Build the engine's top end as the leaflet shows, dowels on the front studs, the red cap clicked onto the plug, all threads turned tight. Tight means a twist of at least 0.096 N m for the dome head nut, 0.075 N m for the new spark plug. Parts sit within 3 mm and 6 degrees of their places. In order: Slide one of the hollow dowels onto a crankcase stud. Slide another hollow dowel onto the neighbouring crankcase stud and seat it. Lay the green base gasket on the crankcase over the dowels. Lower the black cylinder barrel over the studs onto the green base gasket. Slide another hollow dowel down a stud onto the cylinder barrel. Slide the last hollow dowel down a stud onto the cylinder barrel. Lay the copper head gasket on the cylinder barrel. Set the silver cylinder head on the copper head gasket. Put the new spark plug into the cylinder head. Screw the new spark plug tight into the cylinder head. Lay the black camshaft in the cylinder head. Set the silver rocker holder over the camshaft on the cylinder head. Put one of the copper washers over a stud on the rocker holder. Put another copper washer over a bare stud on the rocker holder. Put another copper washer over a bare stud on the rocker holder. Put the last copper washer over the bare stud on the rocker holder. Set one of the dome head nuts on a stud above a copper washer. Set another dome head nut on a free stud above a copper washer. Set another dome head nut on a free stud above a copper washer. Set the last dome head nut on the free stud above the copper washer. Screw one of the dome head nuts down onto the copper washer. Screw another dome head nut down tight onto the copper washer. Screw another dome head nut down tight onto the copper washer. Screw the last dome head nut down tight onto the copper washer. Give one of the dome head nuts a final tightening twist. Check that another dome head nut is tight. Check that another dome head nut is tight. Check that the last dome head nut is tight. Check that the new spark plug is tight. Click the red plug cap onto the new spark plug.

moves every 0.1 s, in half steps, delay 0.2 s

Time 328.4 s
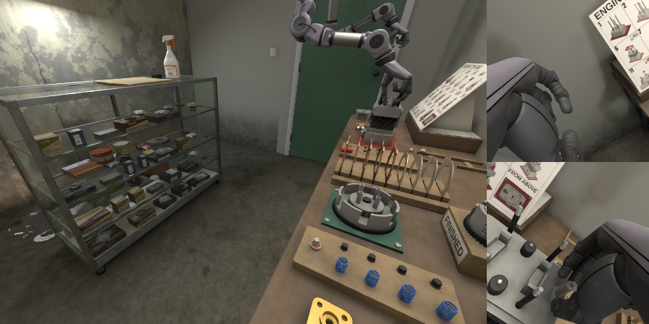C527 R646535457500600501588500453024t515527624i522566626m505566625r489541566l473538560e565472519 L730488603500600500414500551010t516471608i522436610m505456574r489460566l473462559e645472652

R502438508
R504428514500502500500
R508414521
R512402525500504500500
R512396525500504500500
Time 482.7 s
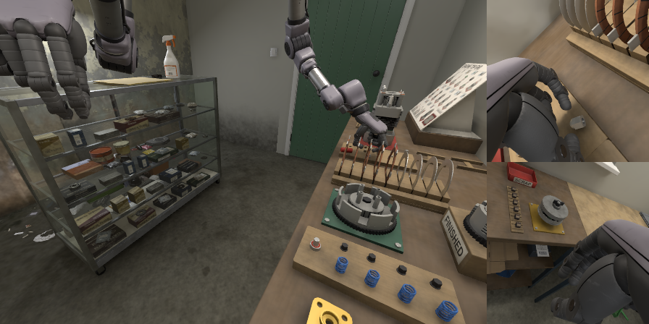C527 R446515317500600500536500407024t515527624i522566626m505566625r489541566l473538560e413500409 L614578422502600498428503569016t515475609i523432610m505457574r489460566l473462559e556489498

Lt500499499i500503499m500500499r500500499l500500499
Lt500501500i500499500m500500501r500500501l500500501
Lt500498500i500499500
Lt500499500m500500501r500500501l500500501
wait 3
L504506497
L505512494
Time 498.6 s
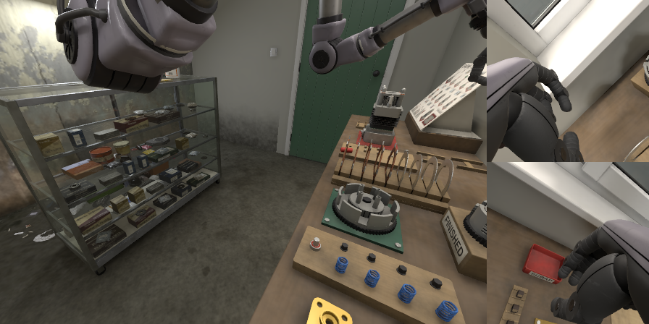C527 R530515253500600500573500431024t515527624i522566626m505566625r489541566l473538560e461500322 L639515368500600502426498568013t515473609i523434610m505457574r489460566l473463559e566500432

L502500499498500501500
hold
hold
hold
hold
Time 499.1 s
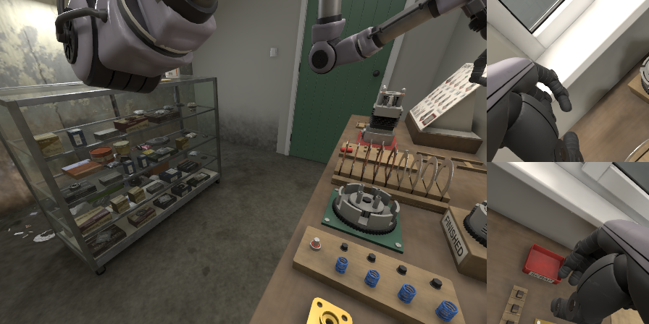C527 R530515253500600500573500431024t515527624i522566626m505566625r489541566l473538560e460500322 L639515367500600500427500569013t515473609i523434610m505457574r489460566l473463559e566500433

R499500498
hold
hold
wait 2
Rt500496501i500506501m500497498
Rt500484502i502518502m500484486
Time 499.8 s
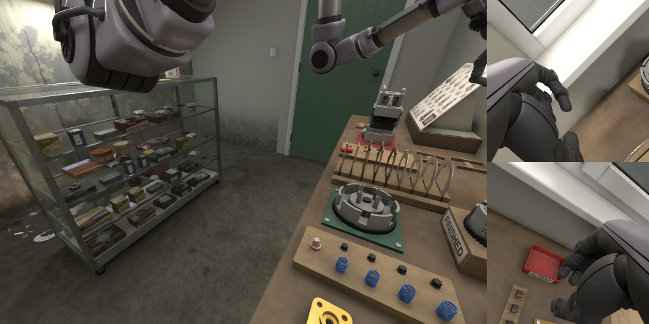C527 R530515253500600500573500431024t515527624i522566626m505566625r489541566l473538560e460500322 L639516367500600500427500568013t515473609i523434610m505457574r489460566l473463559e566500433

Rt500471501i503530501m500477466
Rt500467498i503531498m500482456
Rt500475497m500493469
Rm500499486
Rm500500495
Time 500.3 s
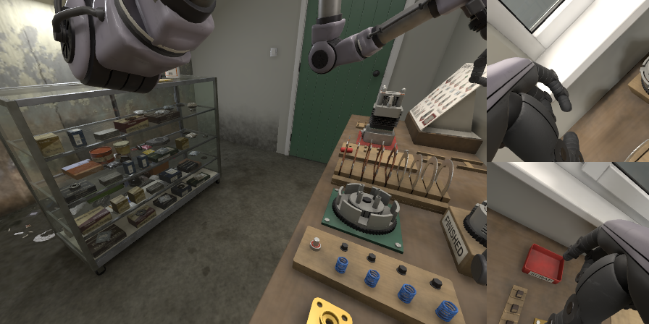C527 R530515253500600500573500431065t515492624i526602626m505542581r489541566l473538560e460500322 L639516367500600500427500568013t515473609i523434610m505457574r489460566l473463559e566500433

Rm500501496
Ri500501500
B500503504
B501508513
B502515523
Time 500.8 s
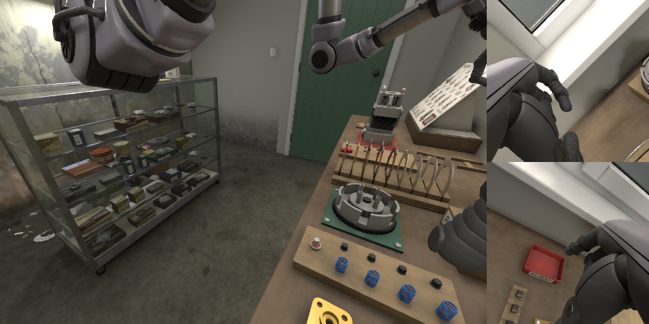C527 R531515253500600500573500431071t515488623i526604625m505543575r489541566l473538560e461500322 L639516368500600500427500568013t515473609i523434610m505457574r489460566l473463559e566500434

R502500503 B502520531
B503526540
B503531548
B503535556
B504539561
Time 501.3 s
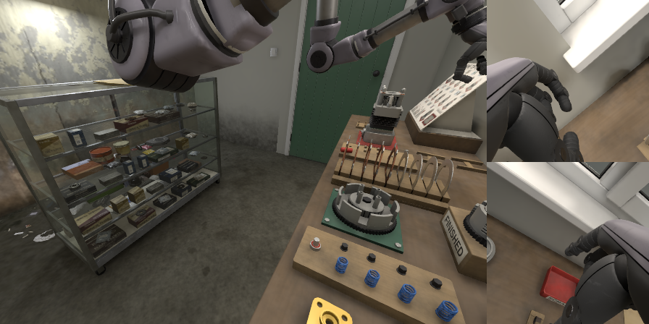C527 R556515265500600500581500442071t515488623i526604625m505543575r489541566l473538560e478500324 L649516393500600500419500558013t515473609i523434610m505457574r489460566l473463559e568500449

B504543568
B504546572
B503548576
B503550578
B504552581
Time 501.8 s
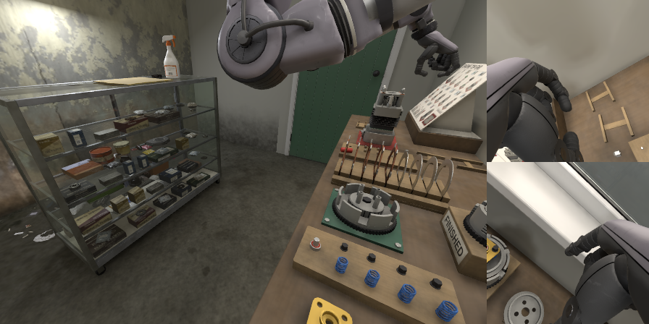C527 R602515299500600500593500464071t515488623i526604625m505543575r489541566l473538560e511500336 L658515447500600500406500535013t515473609i523434610m505457574r489460566l473463559e566500480

B504551580
B504551580
B504550578
B503549577
B503546572
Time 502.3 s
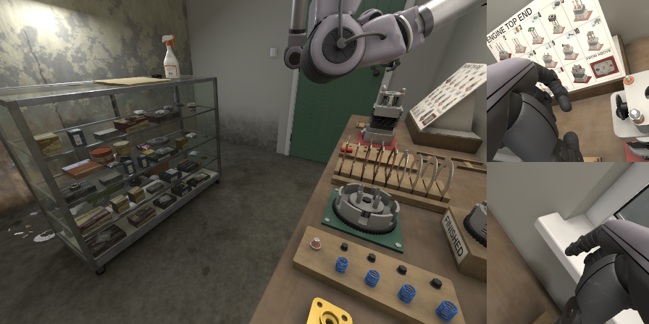C527 R639515347500600500600500491071t515488623i526604625m505543575r489541566l473538560e539500355 L653516504500600499400500508013t515473609i523434610m505457574r489460566l473463559e557500508

B503543568
B504539563
B504534555
B503531548
B502526541
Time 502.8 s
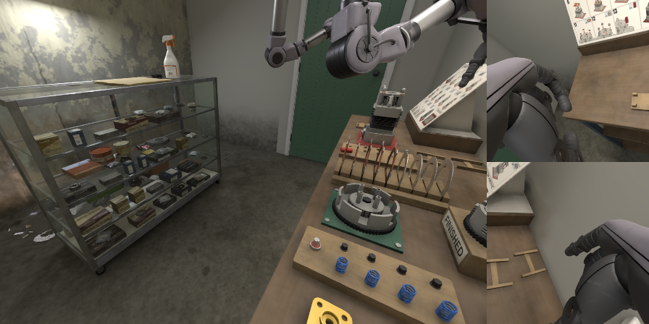C527 R662515404500600500598500519071t515488623i526604625m505543575r489541566l473538560e565500387 L632515559500600500402500480013t515473609i523434610m505457574r489460566l473463559e536500538

B502520532
B502515523
B502509514
hold
hold
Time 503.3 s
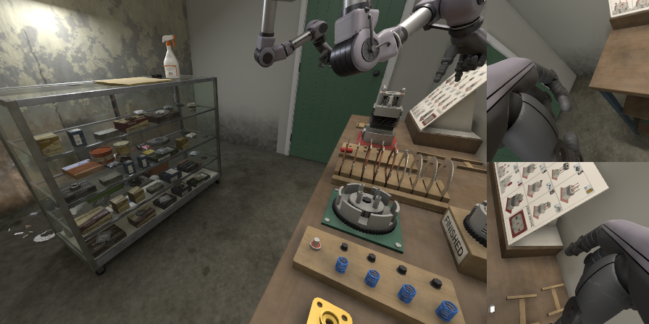C527 R666515427500600500595500530071t515488623i526604625m505543575r489541566l473538560e572500399 L619515578500600500405500470013t515473609i523434610m505457574r489460566l473463559e527500546

hold
hold
hold
hold
hold
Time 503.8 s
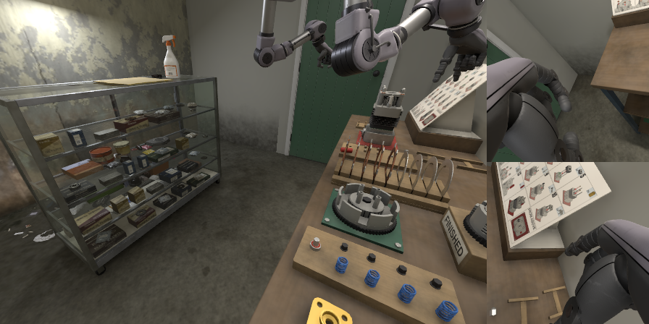C527 R666515428500600500595500530071t515488623i526604625m505543575r489541566l473538560e572500400 L619516578500600500405500469013t515473609i523434610m505457574r489460566l473463559e526500547

R499508502500498500500t501505501i500499500
R499520502500496500500t500509502i499495501
R499536506500494500500t500511501i499493500
R499554508500490500500t500511500i499493499
R500574511501486498500t500511500
R499588513501482498500t500511500i499494499
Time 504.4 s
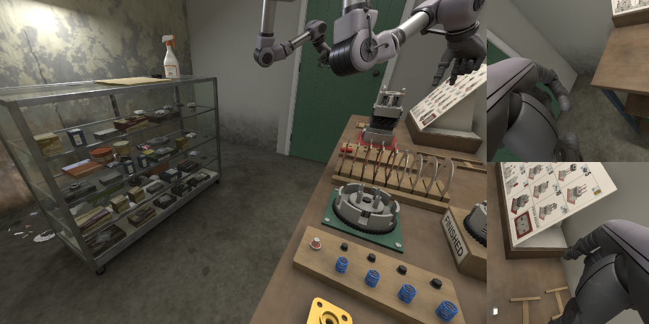C527 R667521429500600500594500534056t515498625i525595627m505543575r489541566l473538560e570500401 L619516578500600500405500469013t515473609i523434610m505457574r489460566l473463559e526500547

R498600514501480498500t500511500i499492500
R497604516503480499500t500511500i499490500
R496608514503480499500t500511500i499489500
R498606514501480498500t500509500i499489500
R497602516501480498500t500507500i499489500
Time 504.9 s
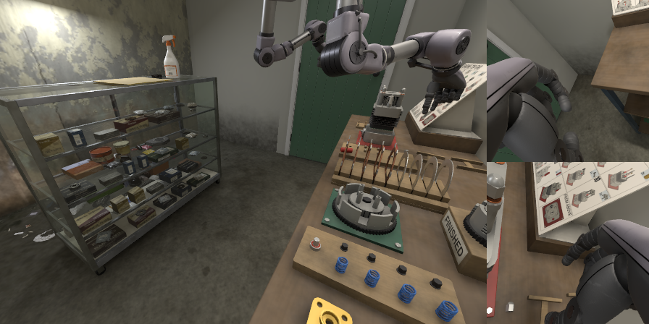C527 R666544432501600501588499548036t515513624i524585626m505543575r489541566l473538560e566501404 L619516578500600500405500469013t515473609i523434610m505457574r489460566l473463559e526500547

R500590515501482498500t500503500
R500578511500484500500t500507498i499490498m500500498r500500499l500500499
R499560508500488500500t500499500i500499500m500500499r500499500l500499500
R498542506501492498500t500501500i500498500
R498526504t501507499i500493499l500500499
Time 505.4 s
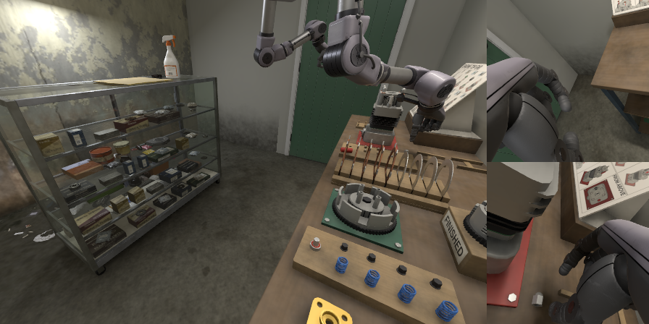C527 R666570436501600502578498563018t515524624i522569625m505543574r489541566l473538559e571501409 L619516578500600500405500469013t515473609i523434610m505457574r489460566l473463559e526500547

R500510500500498500500t502524493i498477492m500500497r500500498l500500498
R500502500t500500501i500501501m500500501r500501500l500501500
Rr500500501l500500501
R500500500t499487503m500500502
hold
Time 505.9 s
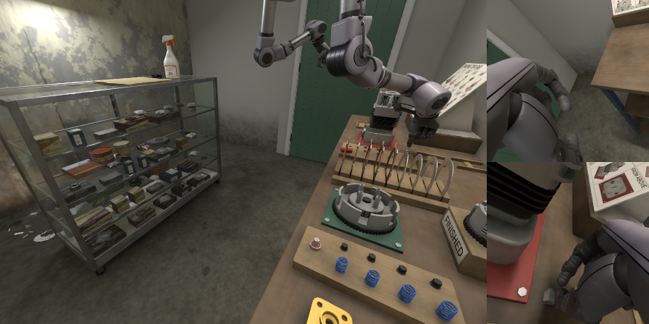C527 R666577437501600502575498566000t516538621i521554621m505543572r489540565l473537558e573501410 L619516578500600500405500469013t515473609i523434610m505457574r489460566l473463559e526500547

hold
hold
hold
hold
R500510500
R502520501500502500500
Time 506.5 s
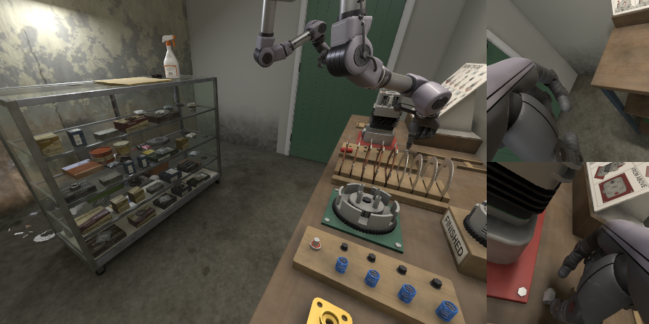C527 R666577437501600502575498566015t515525624i522567626m505543574r489540566l473537559e573501410 L619516578500600500405500469013t515473609i523434610m505457574r489460566l473463559e526500547

R502524501
R503524499
R501520498
R500514500
R499510502
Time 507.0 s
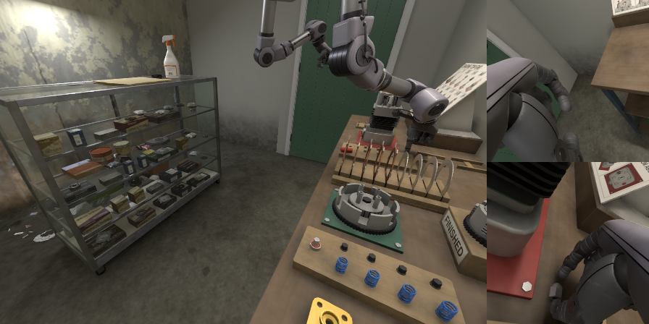C527 R666582437501600502576498565015t515525624i522567626m505543574r489540566l473537559e575501411 L619516578500600500405500469013t515473609i523434610m505457574r489460566l473463559e526500547

hold
R500502500
hold
Rt500501501i500497500
Rt500504501i500494500
Rt500505500i500494499
Rt499507500i499493500
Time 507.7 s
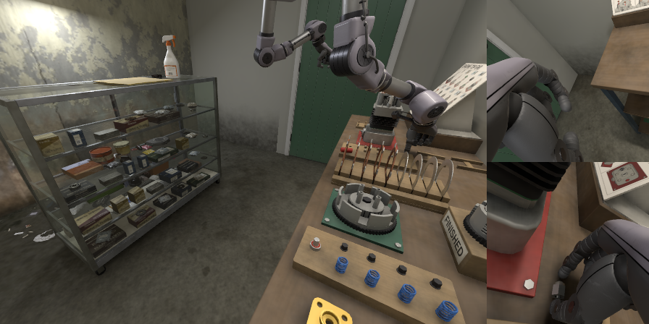C527 R666583437501600502576498565014t515525625i522564626m505543574r489540566l473537559e576501412 L619516578500600500405500469013t515473609i523434610m505457574r489460566l473463559e526500547

Rt499507499i499494500
Rt500507499
hold
Rt501506499i500494498m500500499r500500499
Rt501509498i499491497m500500497r500500497l500500498
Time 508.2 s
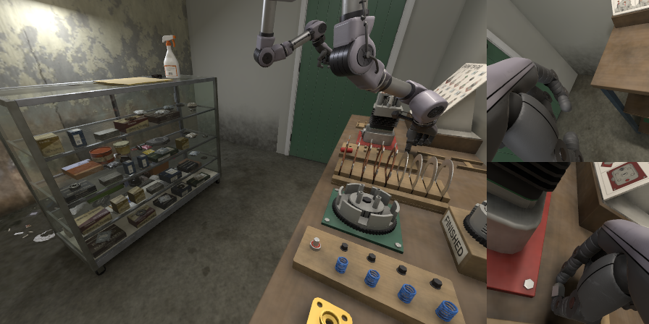C527 R666583437501600502576498565007t515529625i521558626m505543574r489540566l473537559e576501412 L619516578500600500405500469013t515473609i523434610m505457574r489460566l473463559e526500547

R499498502
R499494502t501510497m500500497r500500497l500500497
R500486500i499492497m500500497r500500497
R501480498t502509498m500500497r500500497l500500498
R501480498m500500497r500500497l500500498
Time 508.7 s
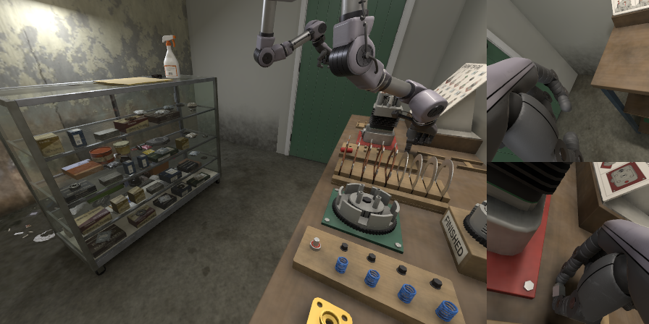C527 R666582437501600502576498565005t514530624i521557626m505543571r489540563l473537557e576501412 L619516578500600500405500469013t515473609i523434610m505457574r489460566l473463559e526500547

R500482500
R500490500m500500497r500501498l500501498
R500496500
hold
Rm500501499r500501499l500501499
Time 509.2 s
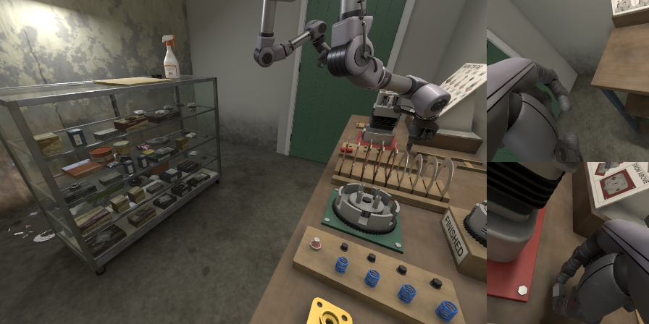C527 R666578437501600502576498565005t514530625i521557626m505544566r488541559l473538553e574501410 L619515578500600500405500469013t515473609i523434610m505457574r489460566l473463559e526500547

R498500499
R495496496500502500500
R489492491500506500500
R476484481500510500500
R462480471500512500500
R450478459500516500500
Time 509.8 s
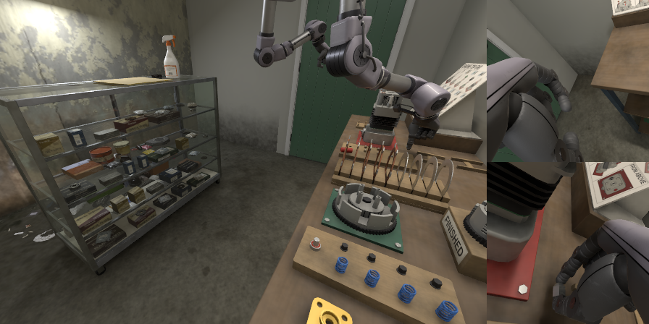C527 R665577436501600502577498564006t514530625i521557626m505544565r488541558l473539553e572502410 L619515578500600500405500469013t515473609i523434610m505457574r489460566l473463559e526500547

R442480453500520500500
R445488457500520500500
R454496465500516500500
R469498476500512500500
R480500485
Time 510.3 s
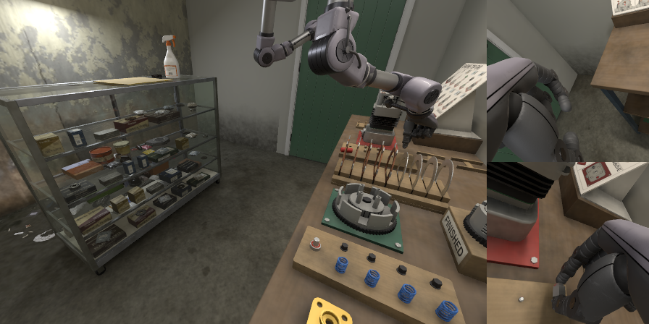C527 R652572425502600502586498551006t514530625i521557626m505544565r488541558l473539553e555499400 L619516578500600500405500469013t515473609i523434610m505457574r489460566l473463559e526500547

R492500492500502500500
hold
R500500500
hold
hold
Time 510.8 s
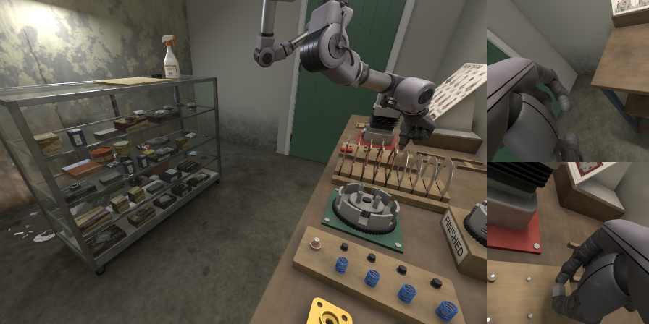C527 R647572422502600502589497546006t514530625i521557626m505544565r488541558l473539553e550497397 L619516578500600500405500469013t515473609i523434610m505457574r489460566l473463559e526500547

B500504505
B500509511
R498502504 B500509512
hold
hold
Rt503509498i499491497r500501500
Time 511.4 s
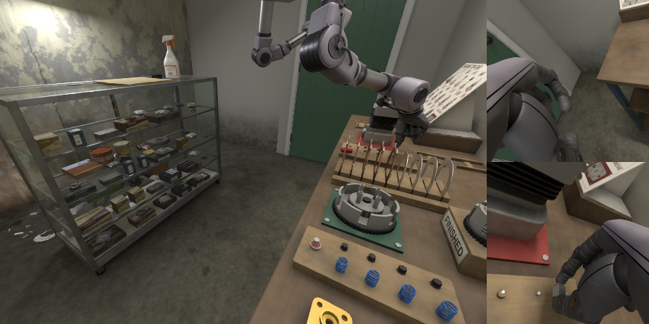C527 R647572428502600502587498549006t514530625i521557626m505544565r488541558l473539553e551498400 L615515584500600500406500467013t515473609i523434610m505457574r489460566l473463559e523500549

hold
hold
hold
R494500495500502500500
R487502490500504500500
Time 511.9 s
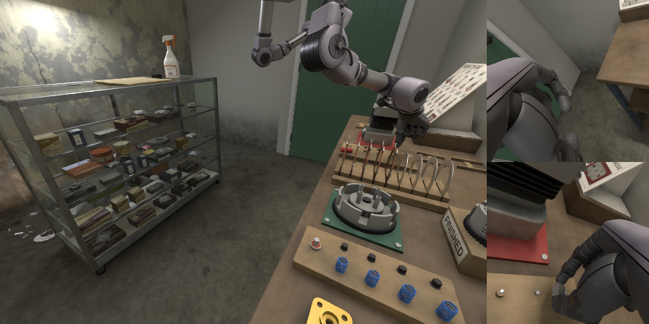C527 R647572427502600502587498549006t515530625i521557626m505544565r488542558l473539553e551497400 L615516583500600500406500467013t515473609i523434610m505457574r489460566l473463559e523500549

R475506478500510500500
R462508467500514500500
R449510459500518500500
R442512453500520500500
R449510457500518500500
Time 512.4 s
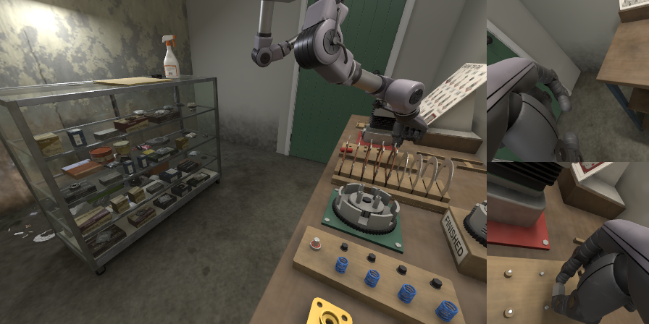C527 R641573421502600502591498541006t515530625i521557626m505544565r488542558l473539553e546495397 L615515583500600500406500467013t515473609i523434610m505457574r489460566l473463559e523500549

R459508465500516500500
R472506476500512500500
R481506484500506500500
R493502492
hold
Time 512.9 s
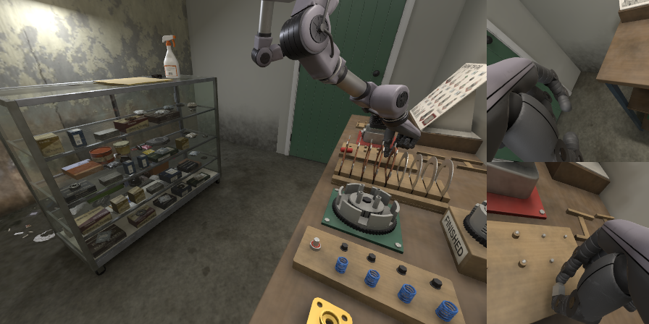C527 R629575412502600502596498527006t515530625i521557626m505544565r488542558l473539553e536490392 L615516583500600500406500467013t515473609i523434610m505457574r489460566l473463559e523500549

hold
hold
R500506500498502499500
R500514500
R499518502
R502518501
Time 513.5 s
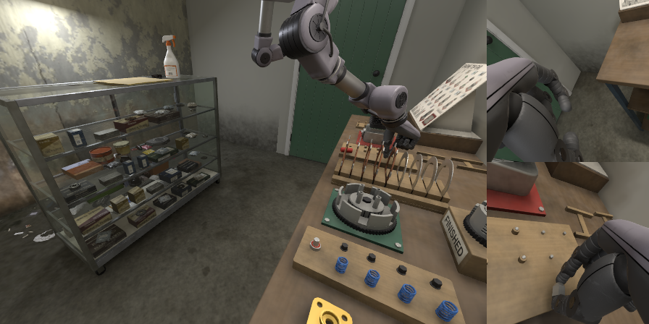C527 R629576411502600501596497527006t515530625i521557626m505544565r488542558l473539553e535489392 L615516583500600500406500467013t515473609i523434610m505457574r489460566l473463559e523500549

R500514500
R500508500
R500504500
R500504500
hold
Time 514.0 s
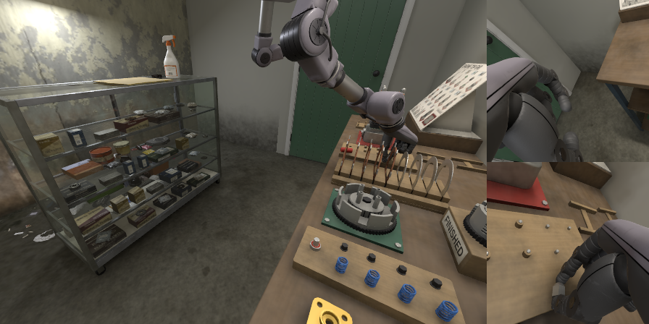C527 R629580411503600501596497526006t515530625i521557626m505544565r488542558l473539553e536491394 L615516583500600500406500467013t515473609i523434610m505457574r489460566l473463559e523500549

hold
Rt501504499i500495498
Rt501500500i500499500
Rt500499500i500501500
hold
Rt500499500i500501500
Rt500498500i500501500
